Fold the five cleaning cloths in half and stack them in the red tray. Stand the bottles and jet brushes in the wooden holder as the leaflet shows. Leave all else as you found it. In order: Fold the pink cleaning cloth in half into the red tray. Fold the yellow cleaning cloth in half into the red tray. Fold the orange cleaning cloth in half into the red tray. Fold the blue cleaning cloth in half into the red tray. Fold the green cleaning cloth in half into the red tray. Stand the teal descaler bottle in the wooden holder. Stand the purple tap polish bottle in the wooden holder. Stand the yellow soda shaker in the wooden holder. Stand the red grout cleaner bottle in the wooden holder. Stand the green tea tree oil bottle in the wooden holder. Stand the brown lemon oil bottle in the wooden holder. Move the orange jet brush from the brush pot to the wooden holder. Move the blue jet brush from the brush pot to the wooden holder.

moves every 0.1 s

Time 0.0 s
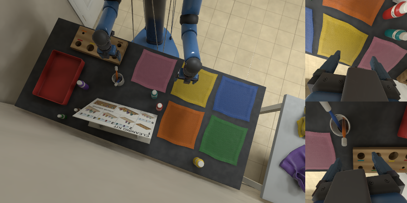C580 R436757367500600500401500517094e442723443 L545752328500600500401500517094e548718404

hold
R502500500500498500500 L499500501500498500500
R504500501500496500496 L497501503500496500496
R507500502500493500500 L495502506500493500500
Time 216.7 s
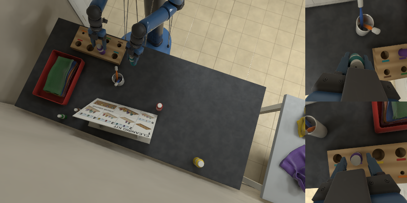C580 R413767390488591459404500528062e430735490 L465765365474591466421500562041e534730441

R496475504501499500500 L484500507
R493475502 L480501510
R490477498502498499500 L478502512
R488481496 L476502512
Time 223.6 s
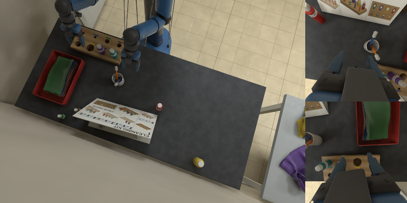C580 R386748385493594466402500521068e420733467 L468749344489593466404499527070e514735420

L529498468500492499500
L529498467500492499500
L527499470501492500500
L525499473501493500500
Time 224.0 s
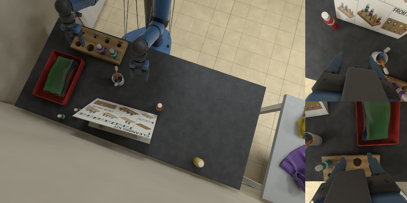C580 R386748385493594466402500521068e420733467 L480748330494594466401499515073e510735413

L520499478500495499500
L514499484500496499503
L509499491
hold
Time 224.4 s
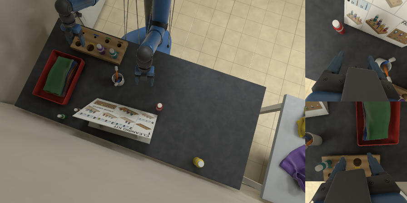C580 R386748385493594466402500521068e420732467 L487748322496594466400500510073e509735407

hold
hold
L500500500500499500500
L500500500
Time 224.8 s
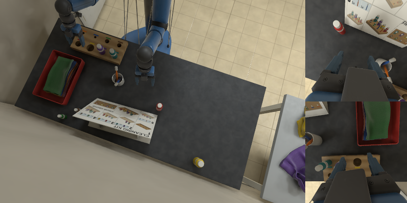C580 R386748385493594466402500521068e420732467 L487748322497594466400500509076e509735407

hold
hold
hold
B499503499
B497507498
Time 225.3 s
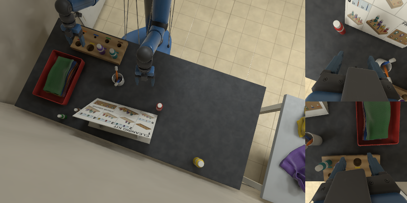C580 R386748385493594466402500521068e420732467 L487748322497594466400500509076e509735407

B495512496
B494516495
B492521493
B490525492
